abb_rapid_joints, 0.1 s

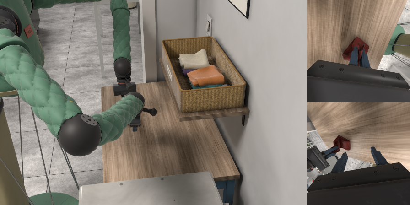R joints 64 56 -100 122 76 -39 62, 551 -117 910, -1 57 -82, 0 -82 -57, 71. L joints 83 38 -125 122 60 -49 7, 527 76 869, 1 -20 -98, -100 -3 0, 8. Torso joints 857. Base. Camera 495 -1550 1871, 9 85 -52, 99 -12 -3
T_ROB_R: MoveAbsJ [64.5,56.1,-100.3,121.7,76.5,-39.5,61.6], vmax, fine, tool0;
T_ROB_R: g_MoveTo 70.6;
T_ROB_L: MoveAbsJ [83.5,37.6,-125.2,122.3,59.5,-49.3,6.8], vmax, fine, tool0;
T_ROB_L: g_MoveTo 7.6;
Set_torso [856.8];
Set_base [0.0,0.0,0.0];

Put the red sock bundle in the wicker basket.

T_ROB_R: MoveAbsJ [64.5,56.1,-100.3,121.8,76.5,-39.5,61.6], vmax, fine, tool0;
T_ROB_L: MoveAbsJ [84.4,36.0,-126.5,121.7,61.7,-49.2,-1.0], vmax, fine, tool0;
T_ROB_L: g_MoveTo 4.8;
